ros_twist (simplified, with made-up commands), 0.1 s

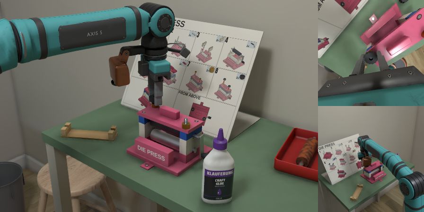R 651 -311 141, 0 0 -100, -67 -74 0, 34. Camera -274 -767 578, 82 40 -41, 43 -90 -1

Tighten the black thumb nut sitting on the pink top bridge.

twist: {linear: {x: 0.000, y: 0.000, z: 0.000}, angular: {x: 0.00, y: 0.00, z: -2.09}}
gripper: {position: 0.024}
